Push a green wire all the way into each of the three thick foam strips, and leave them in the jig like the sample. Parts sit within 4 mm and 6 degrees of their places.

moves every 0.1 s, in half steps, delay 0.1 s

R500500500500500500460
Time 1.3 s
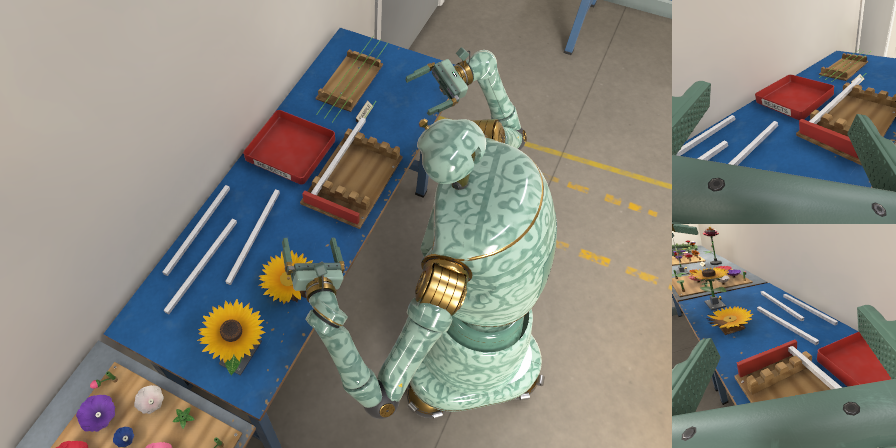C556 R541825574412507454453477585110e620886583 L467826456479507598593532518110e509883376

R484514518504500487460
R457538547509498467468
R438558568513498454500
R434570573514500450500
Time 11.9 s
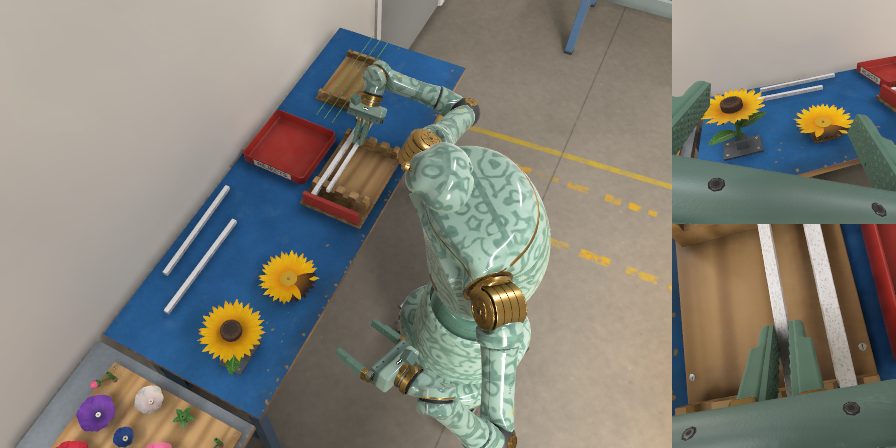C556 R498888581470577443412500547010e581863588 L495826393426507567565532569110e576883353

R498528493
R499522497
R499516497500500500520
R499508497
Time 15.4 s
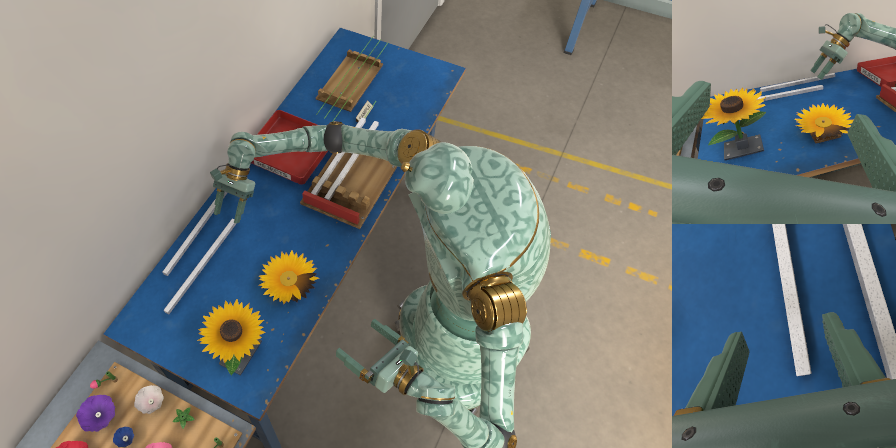C556 R400888516471577443412501547060e483863570 L495826393426507567565532569110e576883353

R498502493499500502482
R481510468
R462520441500502500500
R454526428500504500500
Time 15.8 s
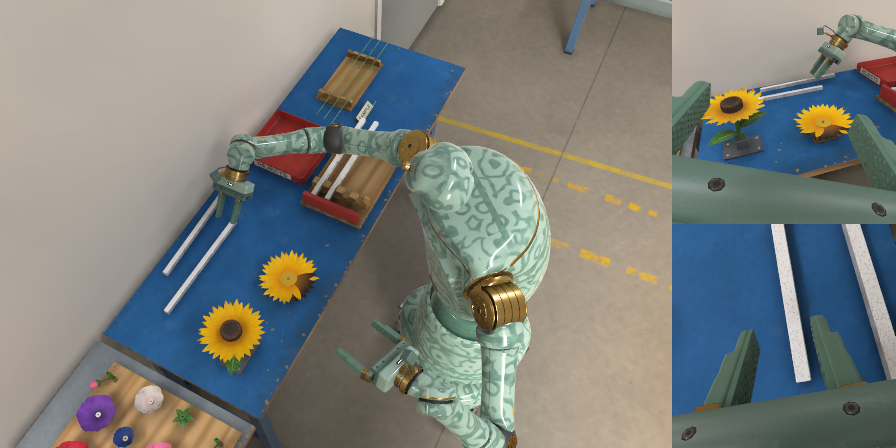C556 R397890512470576443412500547042e479864564 L495826394426507567565532569110e576883353

R457528431500504500500
R463528439
R469528448
R474530458
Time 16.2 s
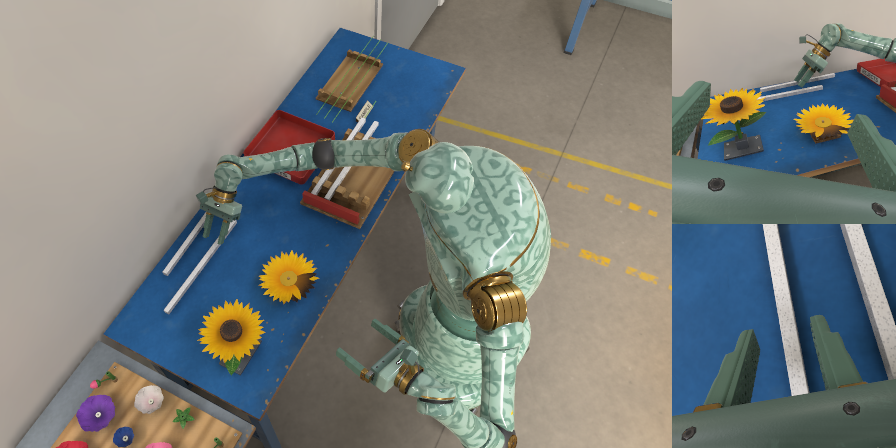C556 R388896498469577444412501548042e473864550 L495826393426507567565532569110e576883353

R480528466500502500500
R490518480
R498506493
hold
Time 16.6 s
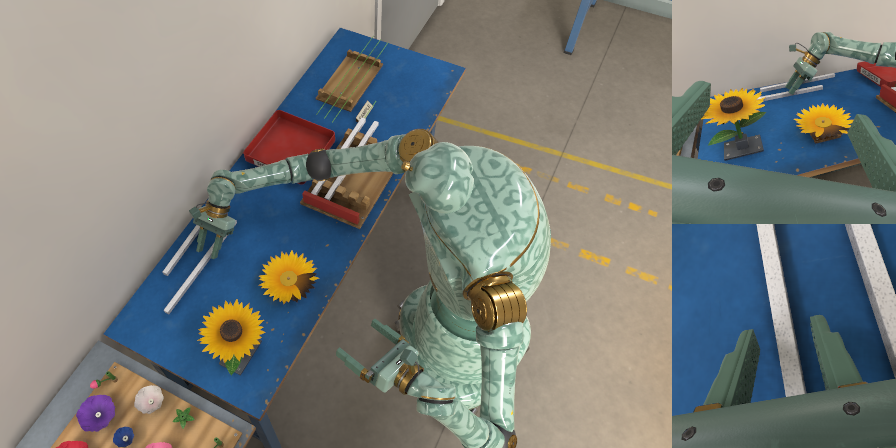C556 R385901492469577444413500549042e471863544 L495826393426507567565532569110e576883353

hold
hold
hold
R500508500
R499516497
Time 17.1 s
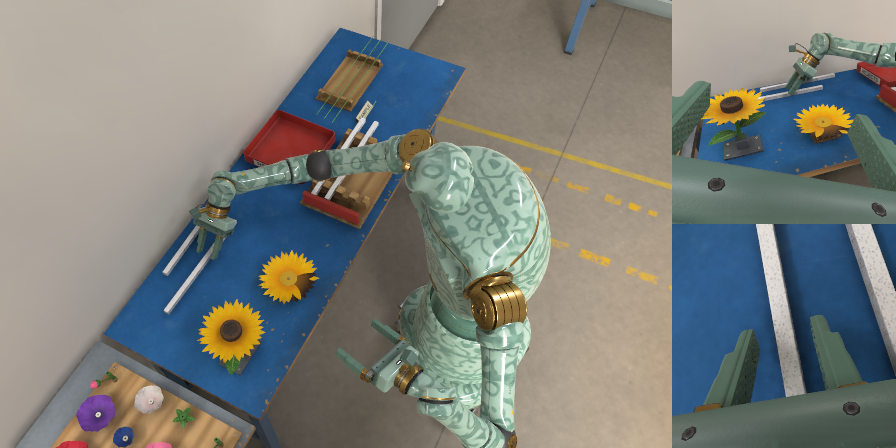C556 R385900493469577444413500549042e471864544 L495826393426507567565532569110e576883353

R499516496
hold
hold
R499498502500500500468
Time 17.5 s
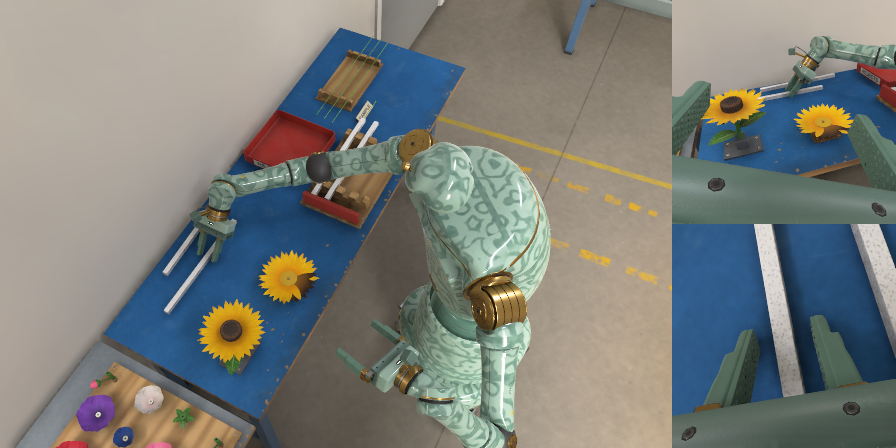C556 R385903492469577444413500549042e471864543 L495826393426507567565532569110e576883353

hold
hold
hold
R502500501500500500497
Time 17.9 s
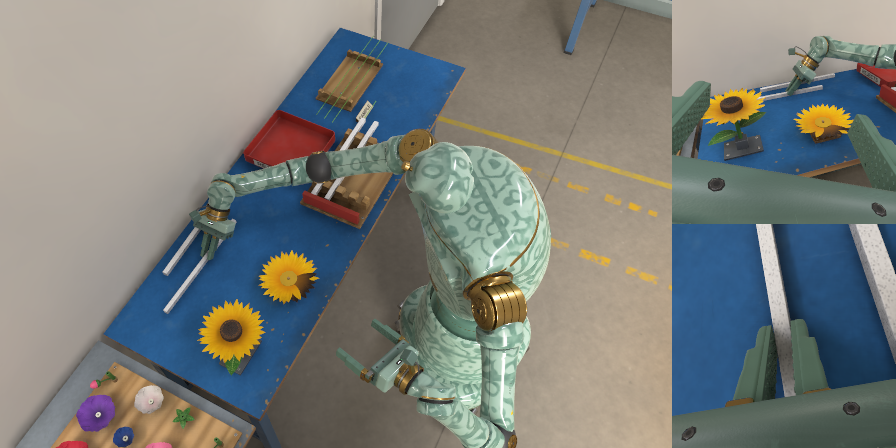C556 R384903492469577444413500549011e471864543 L495826393426507567565532569110e576883353

hold
hold
hold
hold
R506472508500500500496
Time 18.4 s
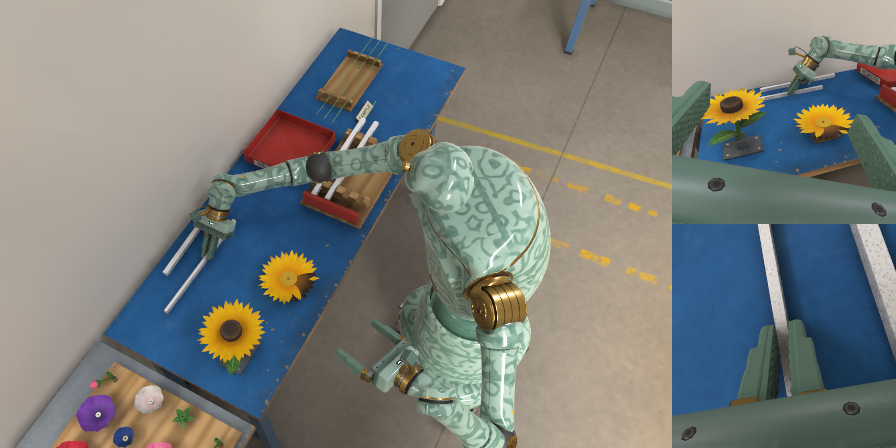C556 R384903492469577444413500549010e471864543 L495826393426507567565532569110e576883353

R513446519
R524440535e513498551
R522466528e512506535
R510490514500500500500
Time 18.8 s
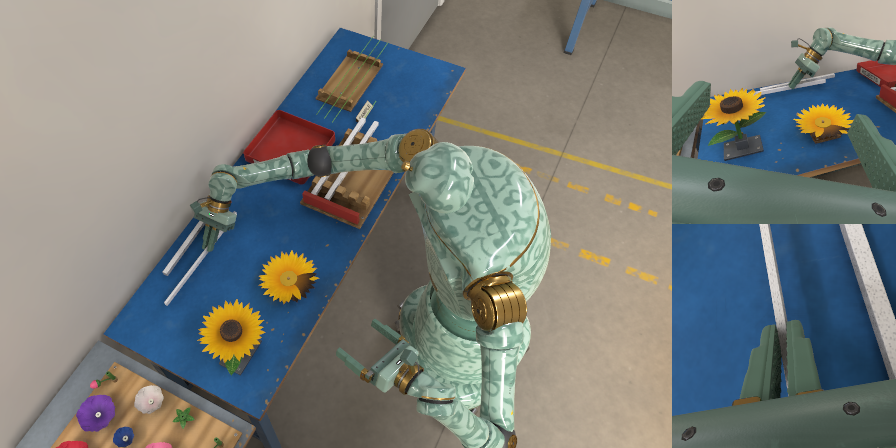C556 R388894497469577444413500549007e473864551 L495826393426507567565532569110e576883353

hold
R500500500500500500506
hold
R502498501500500500497
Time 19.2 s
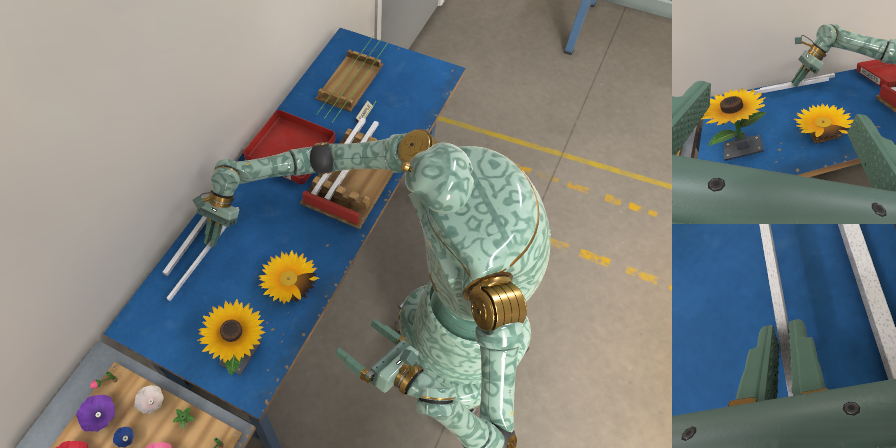C556 R388894497469577444413500549013e473864551 L495826393426507567565532569110e576883353

R502498501
R502500501500500500526
R500510500
R500518500
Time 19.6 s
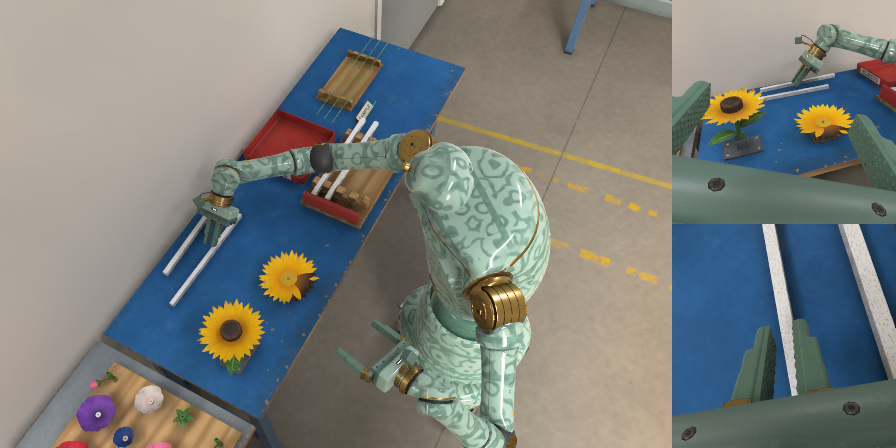C556 R388894497469577444413500549036e473864551 L495826393426507567565532569110e576883353

R502526501
R501526503
R502518501
R500506500500502500500
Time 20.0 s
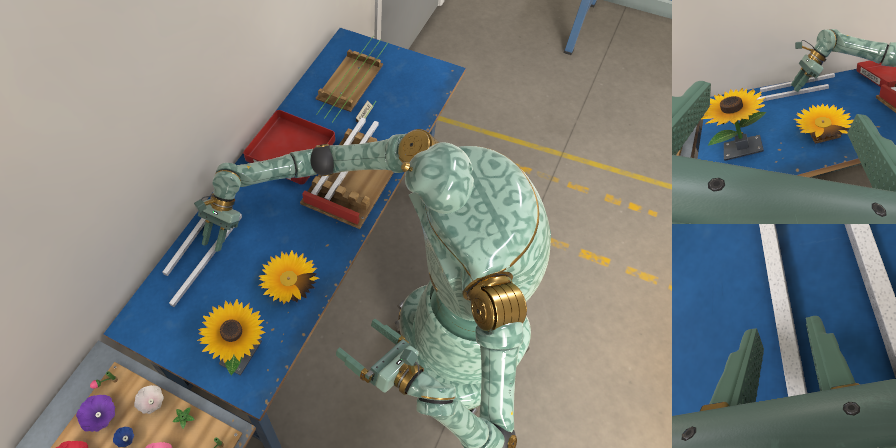C556 R388899498469577444413500549036e474866550 L495826393426507567565532569110e576883353

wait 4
R502498501
hold
R502498501
hold
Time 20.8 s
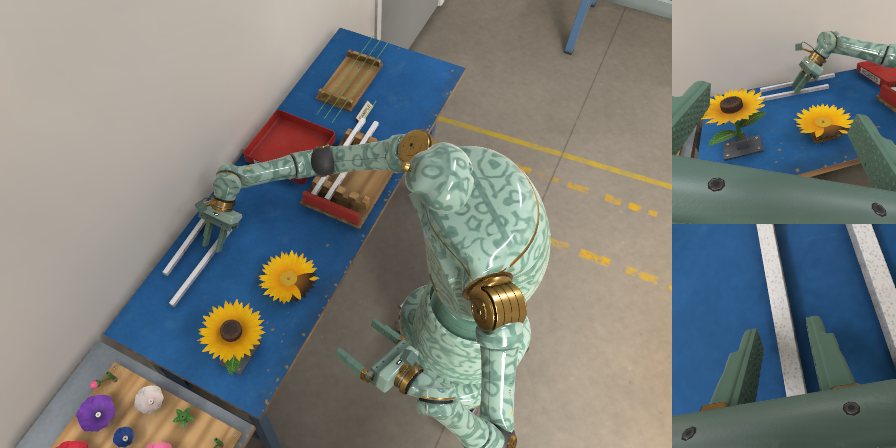C556 R388900498468577444413500550036e474866550 L495826393426507567565532569110e576883353

hold
R500510500
R500520500
R500518500
R500508500
hold
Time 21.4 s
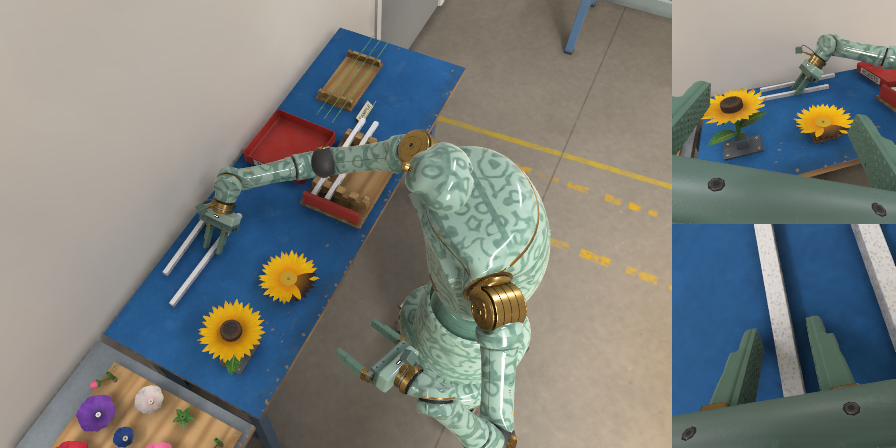C556 R388903498468577444413500550036e475867550 L495826393426507567565532569110e576883353

hold
R502498501500500500474
hold
hold
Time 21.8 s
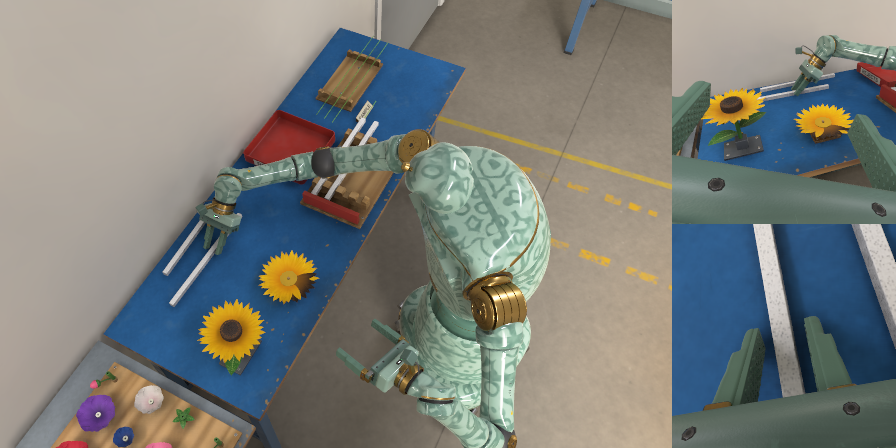C556 R388903498468577444413500550014e475867550 L495826393426507567565532569110e576883353

R500498500499500502497
hold
hold
hold
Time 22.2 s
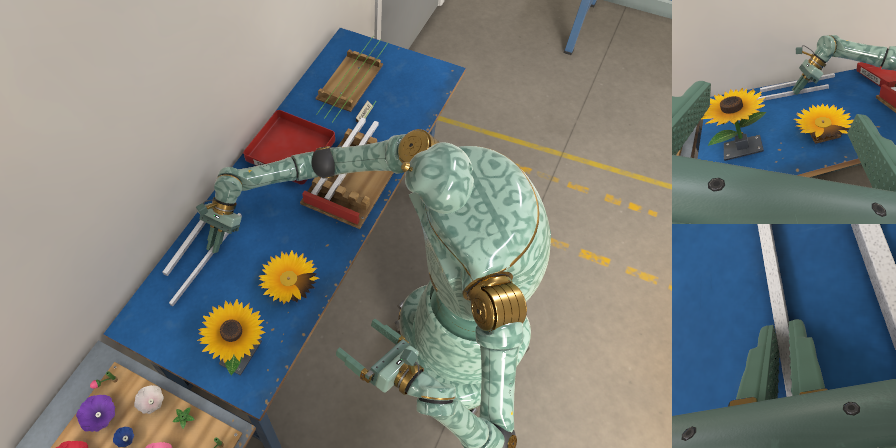C556 R388903498468576444413500550010e475868550 L495826393426507567565532569110e576883353

hold
R506470502
R514440509
R536424524
R558430540
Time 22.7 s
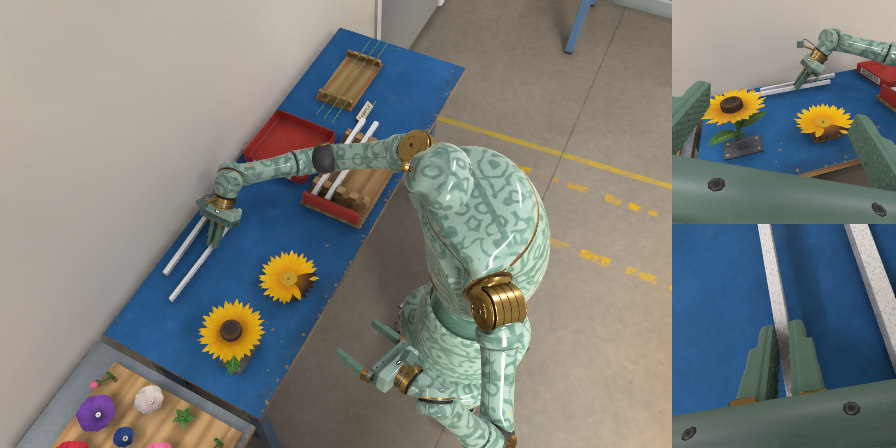C556 R391893500467576444413500550010e476865556 L495826393426507567565532569110e576883353

R579444555501498498500e545500586
R593456564e560500593
R602468569e573496598
R605478572500498500500
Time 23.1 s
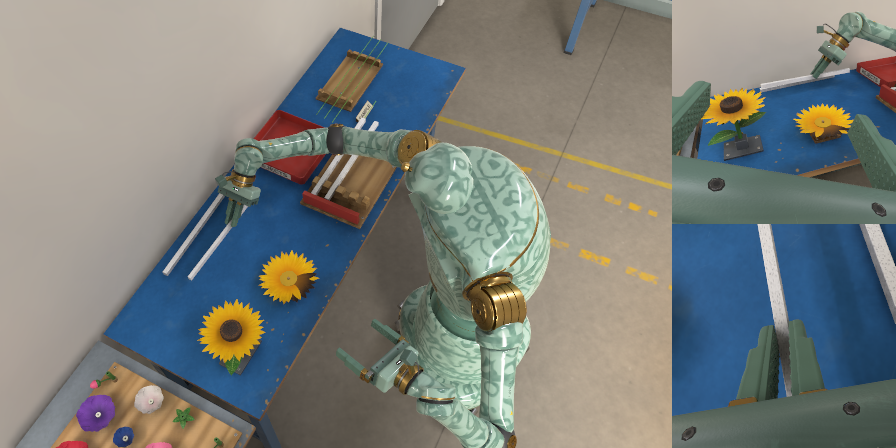C556 R409884512468577444413500550010e488865575 L495826393426507567565532569110e576883353

R606486575
R603488572
R591488562
R578488551501498498500e577460555
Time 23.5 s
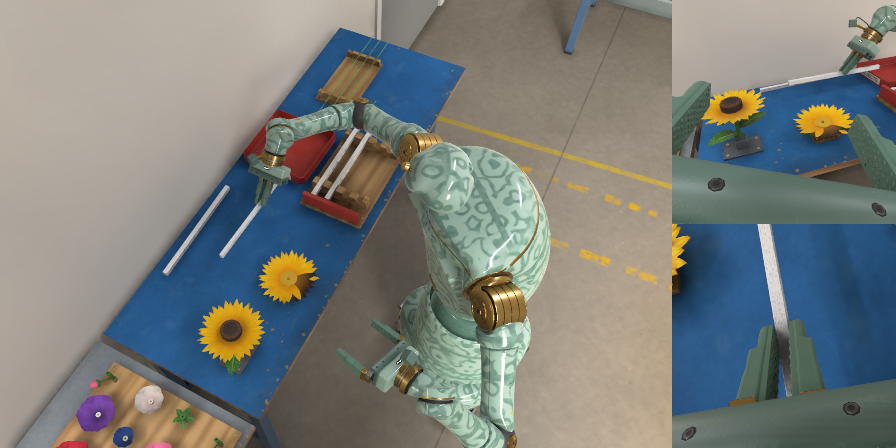C556 R429881527467576444413499550010e507857594 L495826394426507567565532569110e576883353

R573488547e571510527
R582488558e583552510
R596488574e600560503
R605486579e607548501
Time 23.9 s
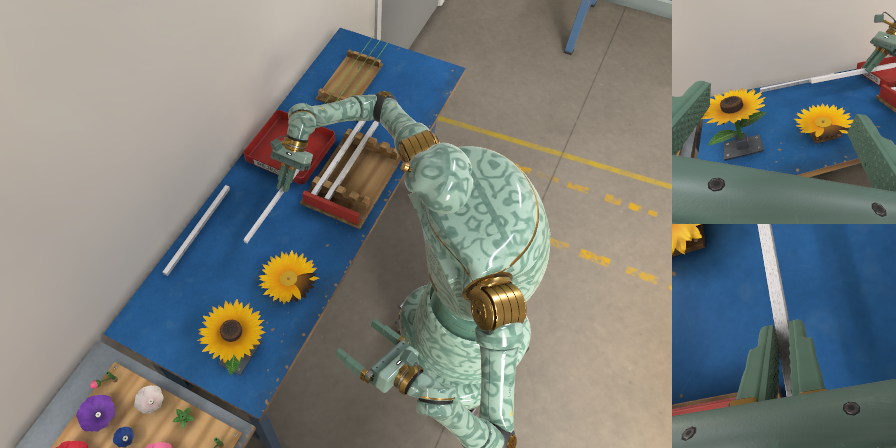C556 R446878538468576443413500549010e525864598 L495826393426507567565532569110e576883353

R605486577503498499500e606534499
R604488574e603524494
R604486574e604514490
R606486575503500499500e606506486
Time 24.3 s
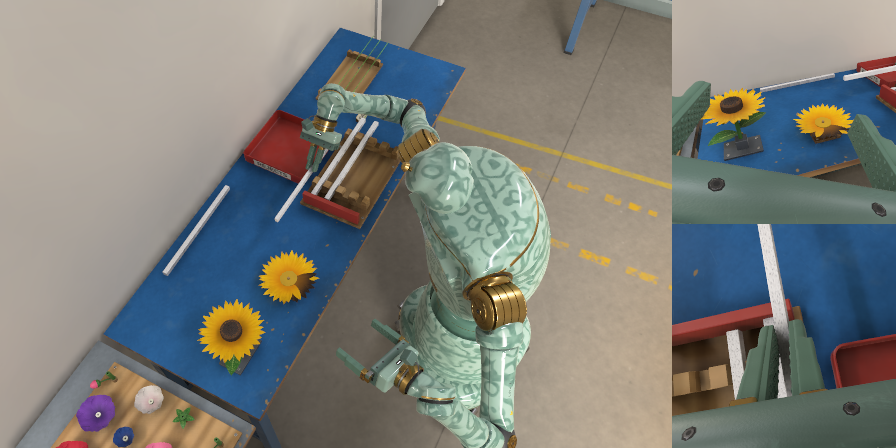C556 R468875553469576443412500548010e547870597 L495826393426507567565532569110e576883353

R604486574
R604488574
R605488572501498498500
R605494572
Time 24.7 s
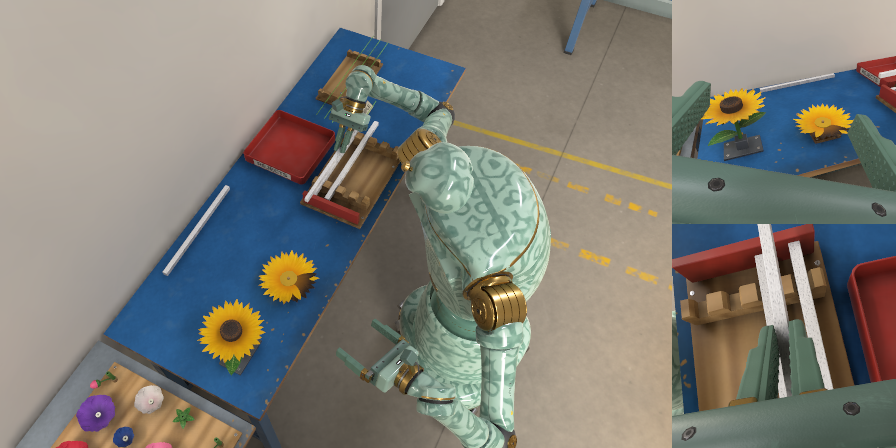C556 R489873568469576443412499548010e569868592 L495826393426507567565532569110e576883353

R602504574e595466466
R602518574e587470459
R594524567e581466459
R562518543503500499500e550470476
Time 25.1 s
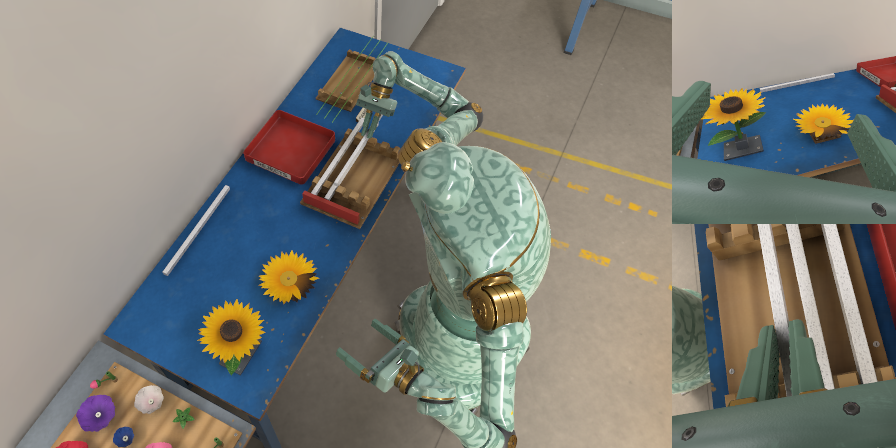C556 R510876582469576443412500547010e587861585 L495826393426507567565532569110e576883353

Re518486491
R505502504
hold
R501504498
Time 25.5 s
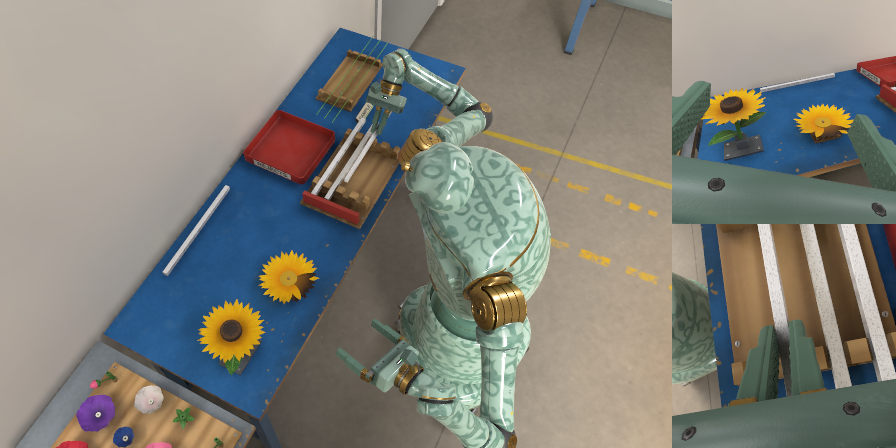C556 R513877584469577444412499547010e590860583 L495826393426507567565532569110e576883353

R488522479
R478542459
R474550456500498500500
R480548464
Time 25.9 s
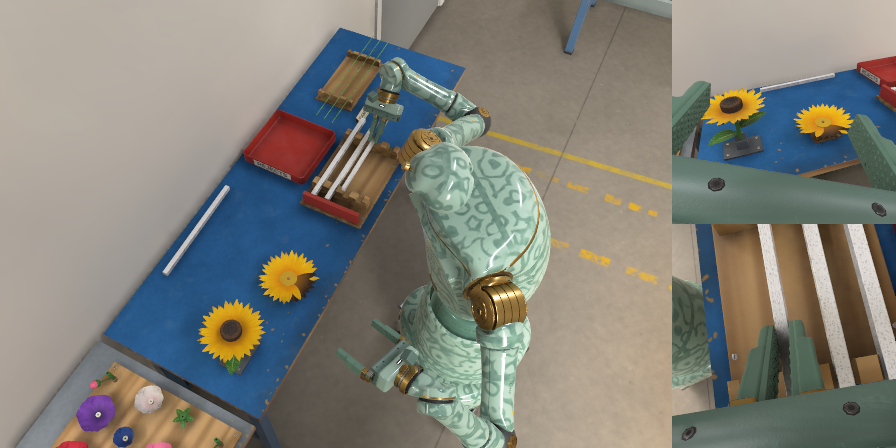C556 R509884578470577444412500547010e589866581 L495826393426507567565532569110e576883353

R489544477e495534482
R494538485
R496530492
R497522495500500500520
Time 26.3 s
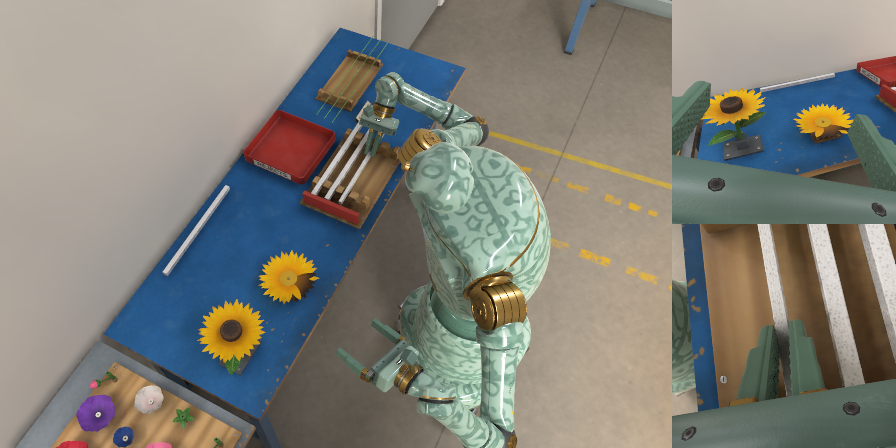C556 R507892574470577443411500546010e588871578 L495826393426507567565532569110e576883353

R499512497
R500506500
hold
hold
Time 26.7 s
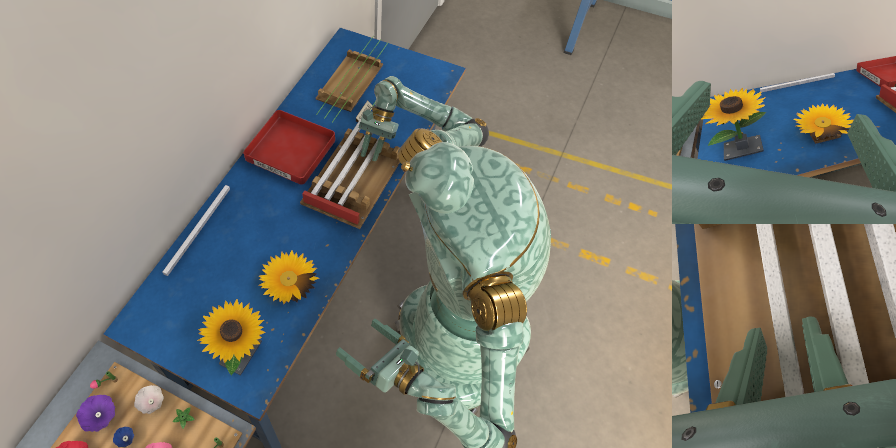C556 R507894573470577443411500546030e588872577 L495826393426507567565532569110e576883353

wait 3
R496468505
R486438510500500500530
R465434512
R438448509499500502500e433500550
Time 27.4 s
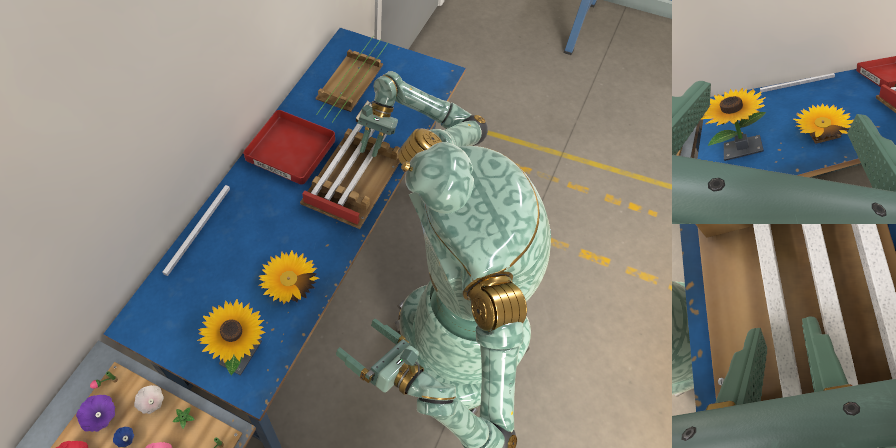C556 R505886575470577444412500547045e584868583 L495826393426507567565532569110e576883353

R411462502
R391470500499502502500
R381474497499502502500
R379476496499502504500
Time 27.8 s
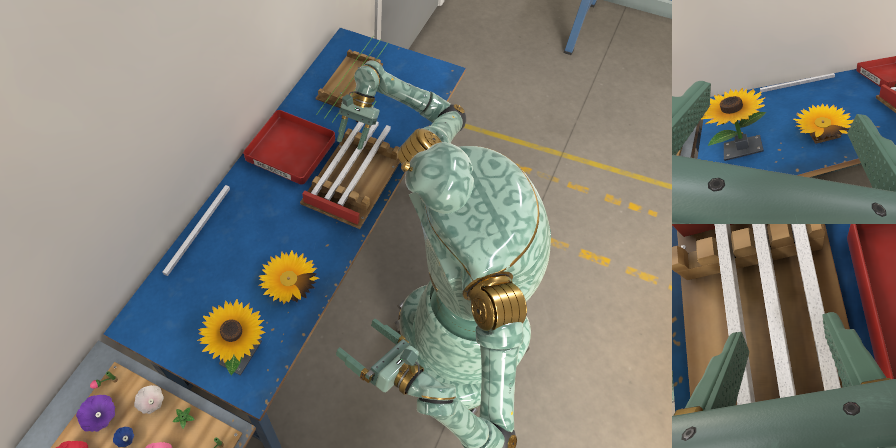C556 R485878576470577444412500547060e563868594 L495826393426507567565532569110e576883353

R378480494500504506500e390494527
R377482489502504507500
R377486485502506507500
R378488481503508509500
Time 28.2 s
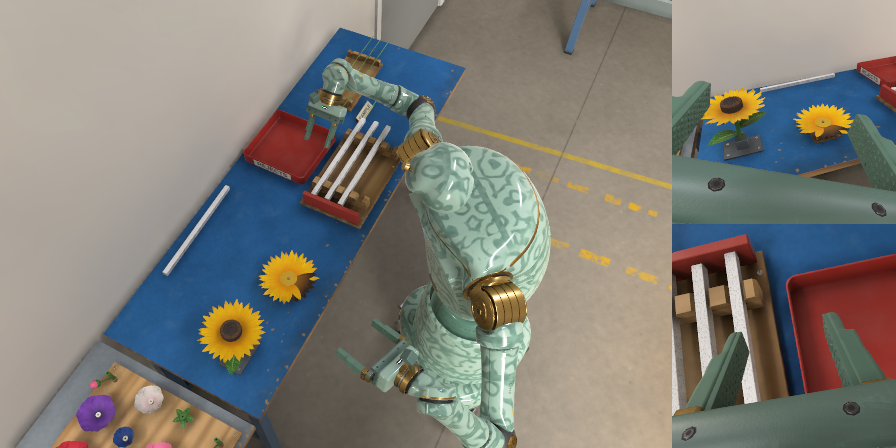C556 R460874574467576445412497548060e541865600 L495826393426507567565532569110e576883353

R379492477503508511500
R378496475504508514500
R378502468504510514500e422470495
R384506462504510512500e425466492
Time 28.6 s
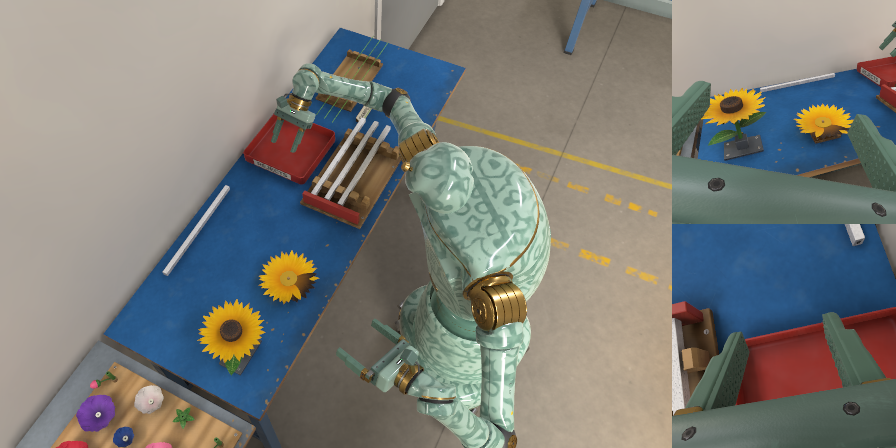C556 R435873569459575449416489553060e523857600 L495826393426507567565532569110e576883353

R399512461505508510500
R413518463503506509500
R422522462503506509500e444490479
R423530458502506507500e438522465
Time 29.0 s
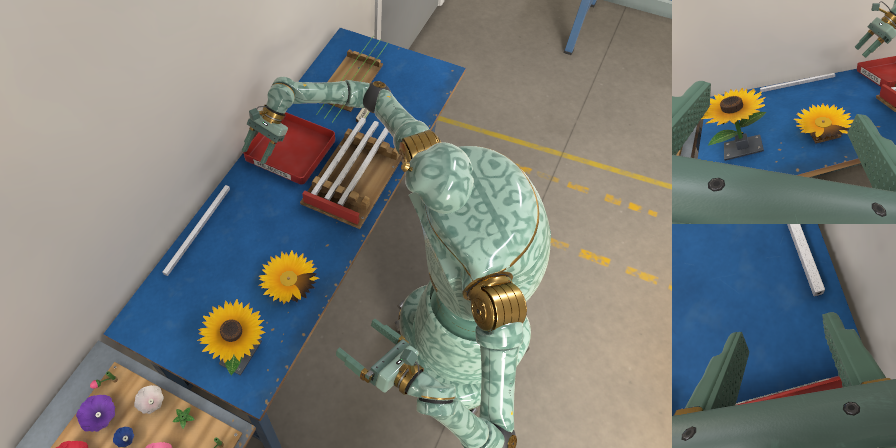C556 R414876562452574454419483556060e510850598 L495826393426507567565532569110e576883353

R422536449502504507500e432546450
R421546440503502505500e430554437
R425552433503502505500
R449538450
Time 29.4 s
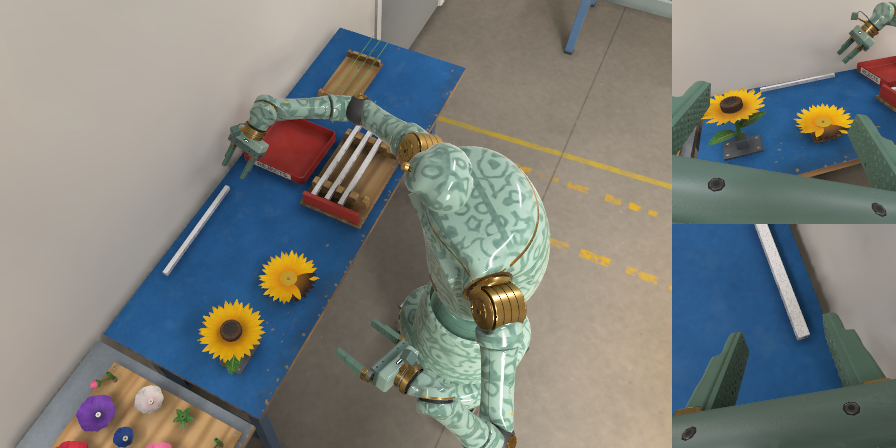C556 R398884552448574457421479558060e496860586 L495826394426507567565532569110e576883352

hold
R498502493
hold
hold
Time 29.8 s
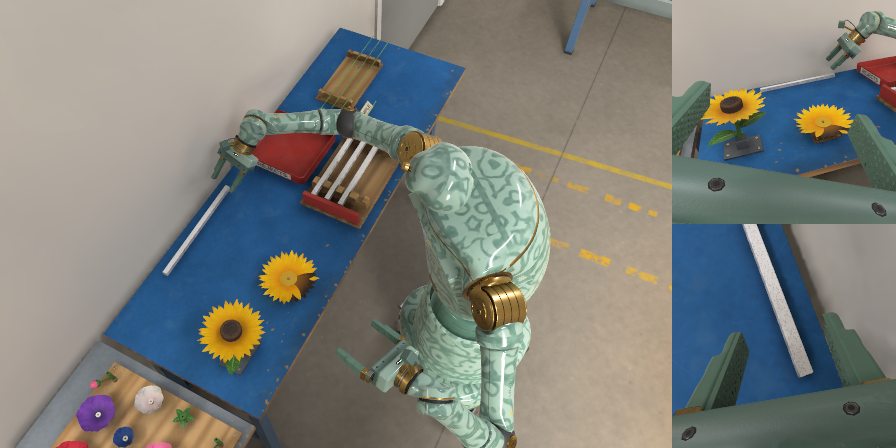C556 R394888547447573457422477558060e493861583 L495826394426507567565532569110e576883353

hold
R482510471500502500470
R462522441
R453530426
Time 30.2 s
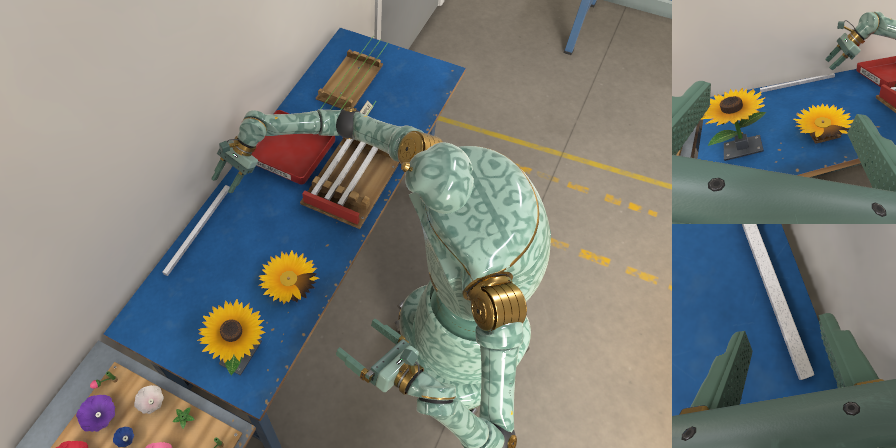C556 R391889543447573458422477559030e489863578 L495826394426507567565532569110e576883353

R457528433500502500500
R462528443
R466528451
R471530459
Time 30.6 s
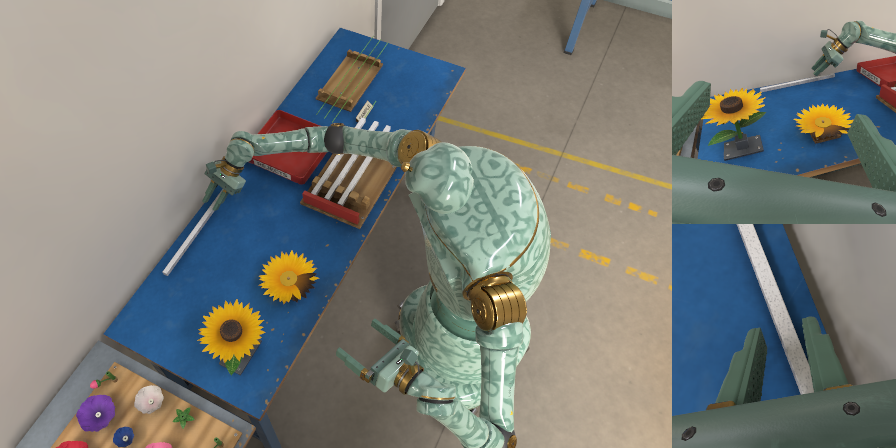C556 R383896530447574458423478559030e482866566 L495826393426507567565532569110e576883353

R476528469
R487516483
hold
hold
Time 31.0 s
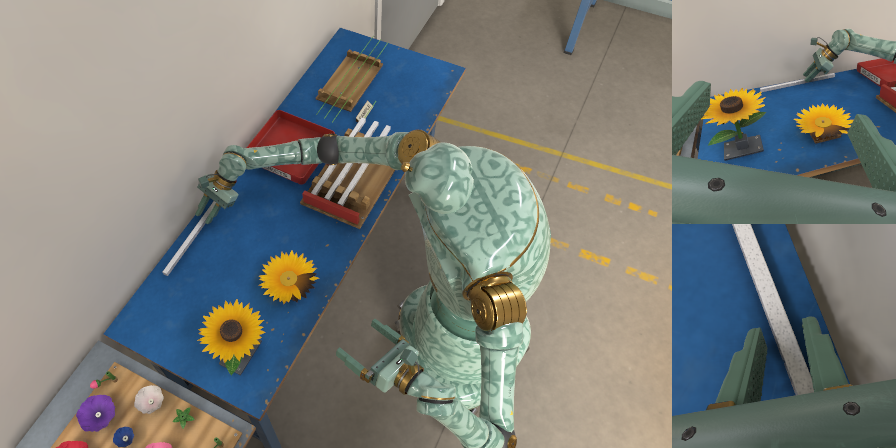C556 R378900524447574458423478559030e479867561 L495826393426507567565532569110e576883353

hold
R498510499
R494520498
R496518499
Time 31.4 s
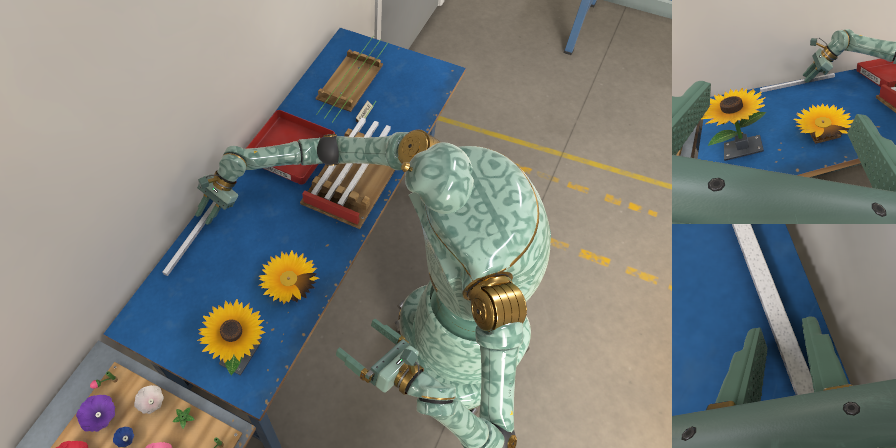C556 R378902524446573458423477559030e479867560 L495826393426507567565532569110e576883353

R498508499
R498508499500502500479
hold
hold
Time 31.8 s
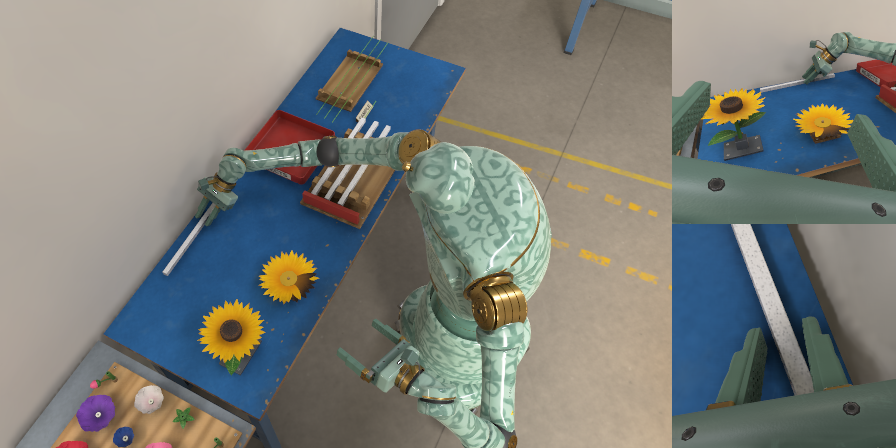C556 R378903524446573458423477560015e479867560 L495826393426507567565532569110e576883353

hold
hold
hold
R510476501
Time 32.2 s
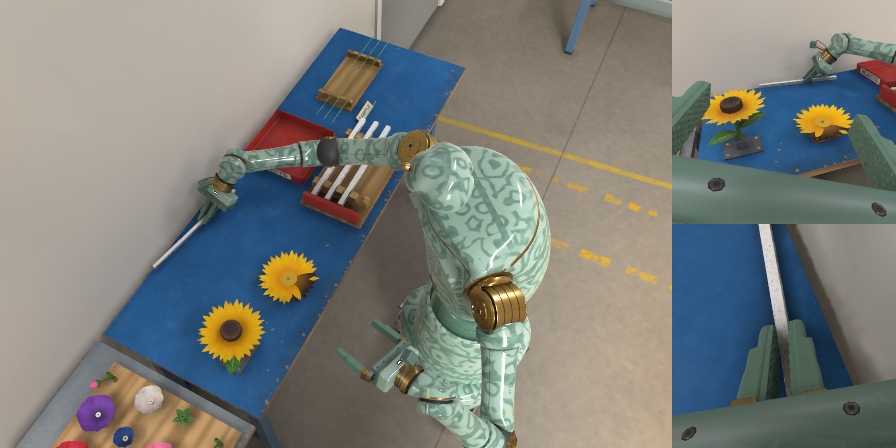C556 R378903524446573458423477560010e479867560 L495826393426507567565532569110e576883353

R523448506
R539426521500498500500e522486549
R553426536
R562428554499498497500
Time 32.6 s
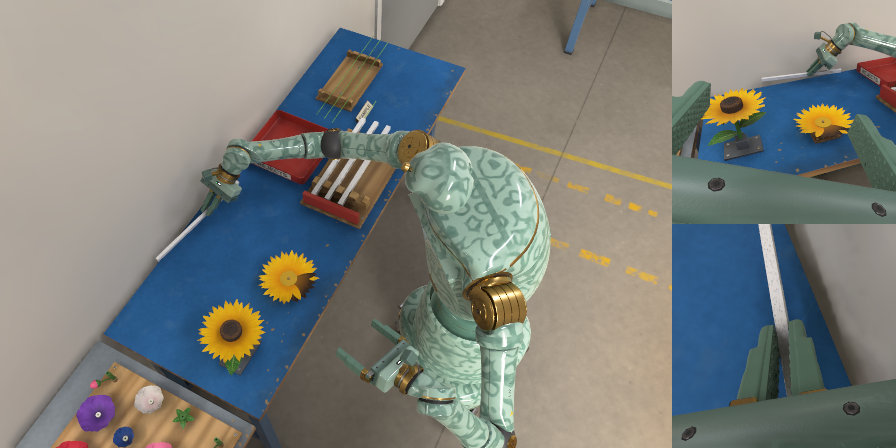C556 R385890528446573458423477560010e483865569 L495826393426507567565532569110e576883353

R572432564499498497500
R579434568499496497500
R584440565497496497500
R589450563495496496500
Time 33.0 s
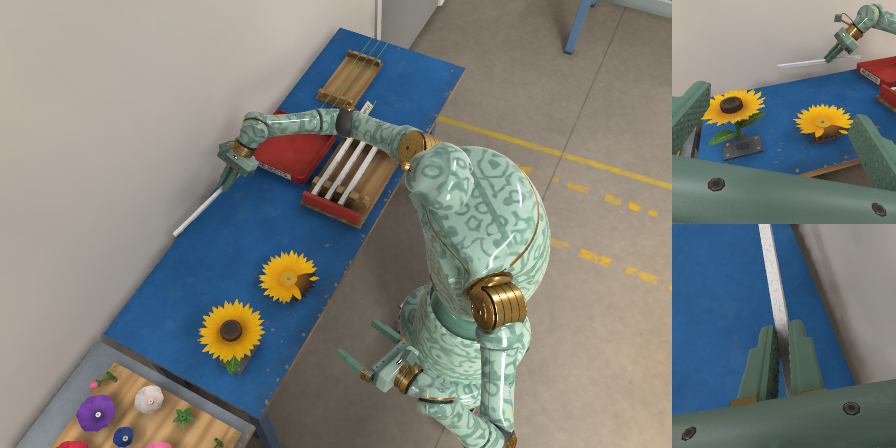C556 R400877542448573457422479559010e495857586 L495826393426507567565532569110e576883353

R592460560496496494500e584446572
R584470546497494495500e576450557
R572480532497494495500e562478535
R565488528497494495500e549518516
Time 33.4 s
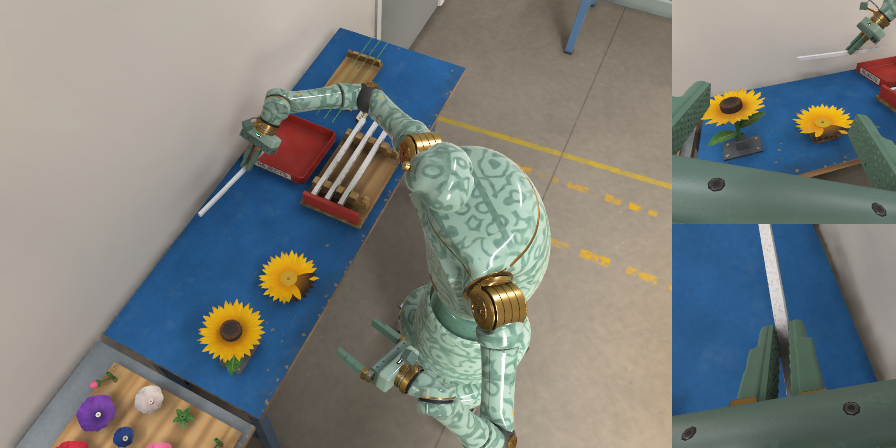C556 R417871551451574453420483557010e511849598 L495826393426507567565532569110e576883353

R577492536496494494500e554550507
R599496545496494492500e568564503
R615498548496494492500
R621500548494492492500
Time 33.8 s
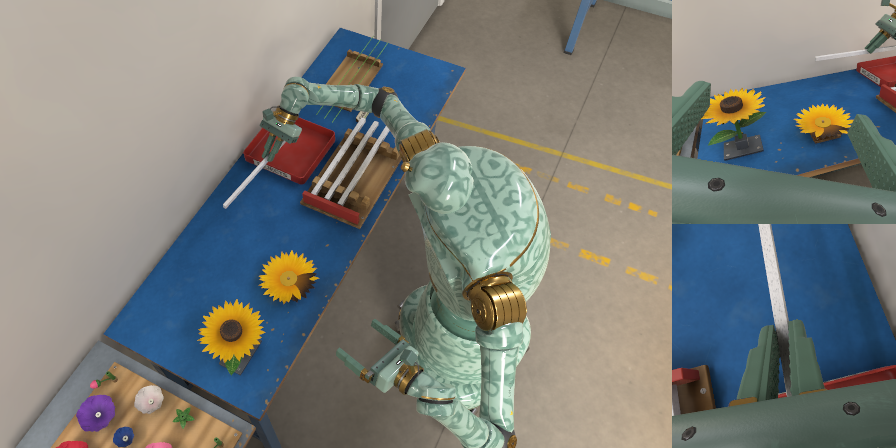C556 R436870559456574449417488554010e524861599 L495826393426507567565532569110e576883353

R620502544495492490500
R619504541497494491500
R620506537499494491500
R623506534498494493500
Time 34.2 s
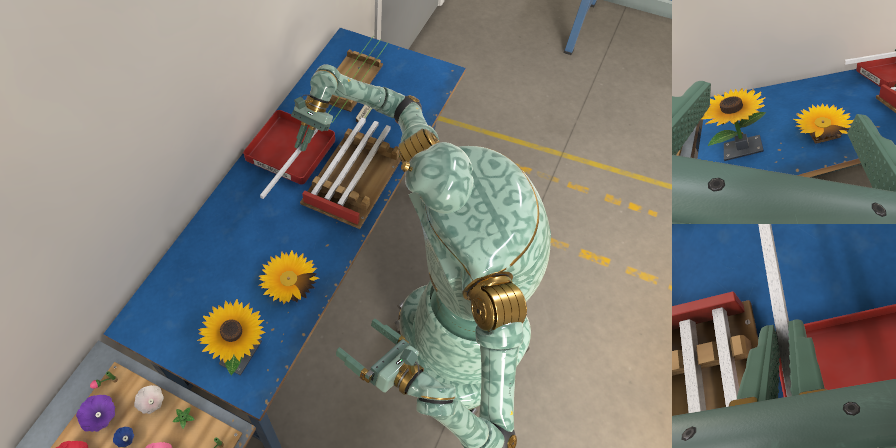C556 R460871567462574445414494551010e543868598 L495826393426507567565532569110e576883353

R622508532498494493500
R623508530e601508474
R622510525500496494500e605502469
R623512522e610496460
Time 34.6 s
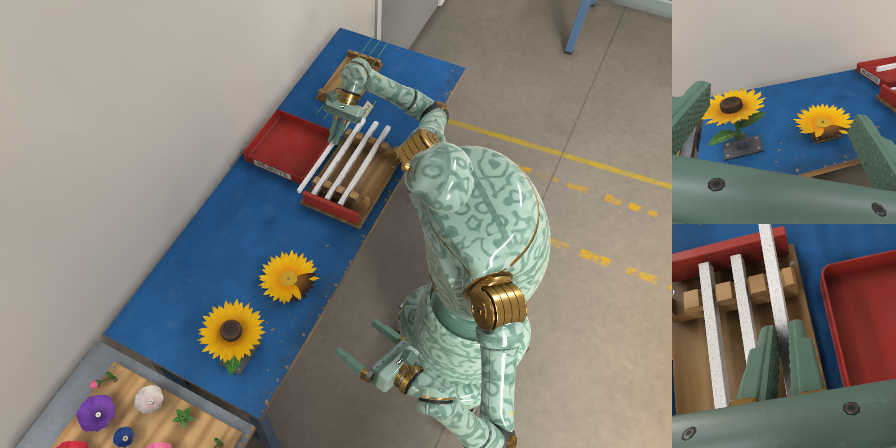C556 R485872573466575443413498548010e565870593 L495826393426507567565532569110e576883353

R623512522
R624512520499498497500
R624512520499498496500
R624512520e602460432
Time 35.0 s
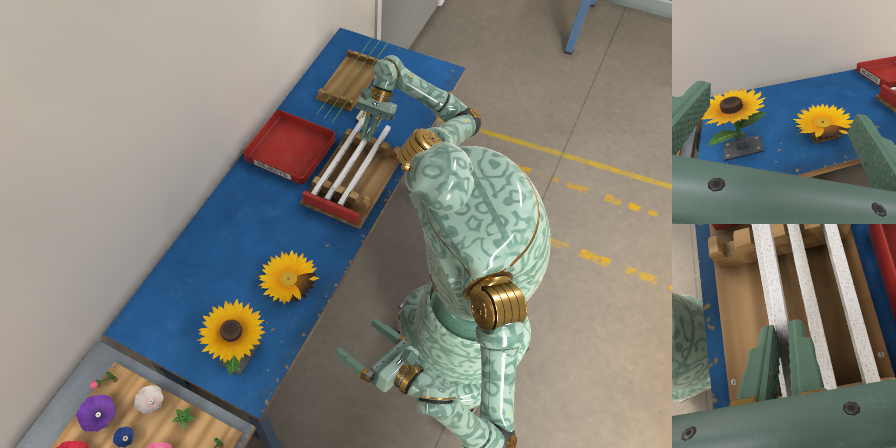C556 R511875577468575442412499548010e588865582 L495826393426507567565532569110e576883353

R594508516e570470447
R546504507e530488474
hold
hold
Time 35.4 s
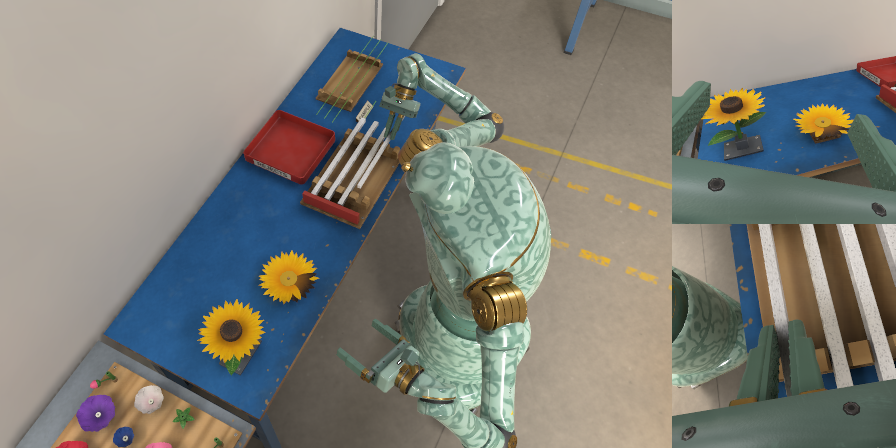C556 R523877579468575442412500547010e597862575 L495826393426507567565532569110e575883352

R499502497
R490520480
R478538459
R474546456
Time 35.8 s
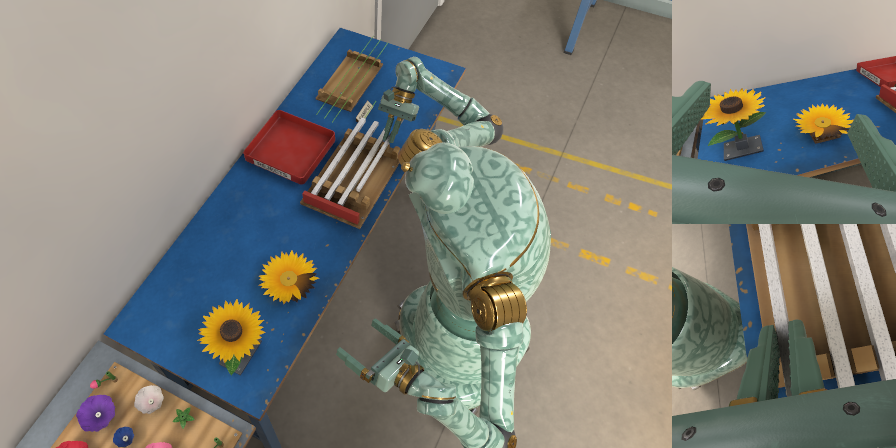C556 R520881574469575442412500547010e596866573 L495826393426507567565532569110e575883352

R480544464
R490542480
R495536490e497520484
R497528495
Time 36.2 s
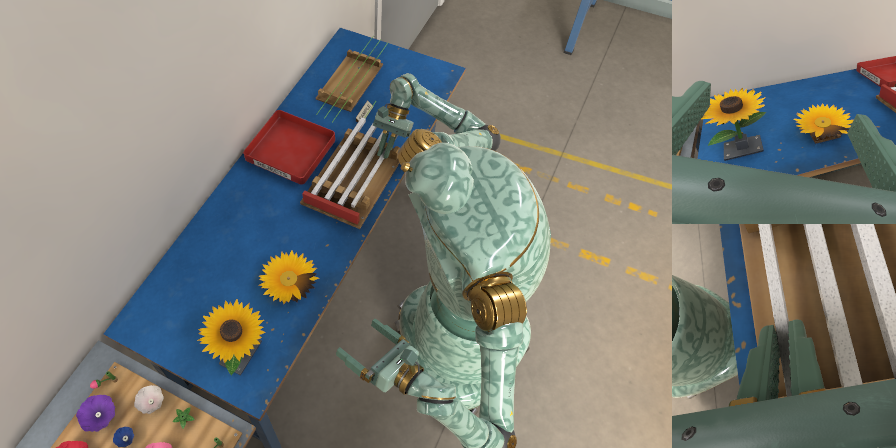C556 R517890569469575442412500547010e595872569 L495826393426507567565532569110e575883352

R497520495500500500520
R499512496
R501506498
hold
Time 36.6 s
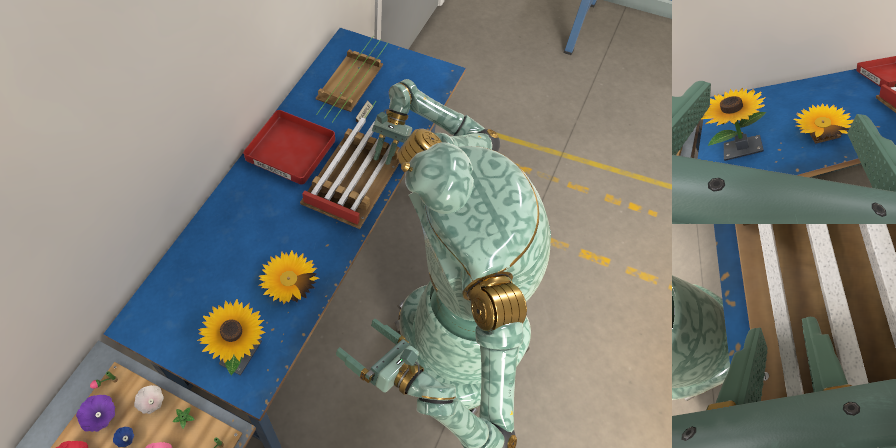C556 R517893568469575441412500547030e595873568 L495826393426507567565532569110e576883352

hold
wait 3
R496466505499496502500 L492550499482508498500
R488436511499492502520 L484602499463518498500
R466428508499484504500e455482567 L482626498454522498500
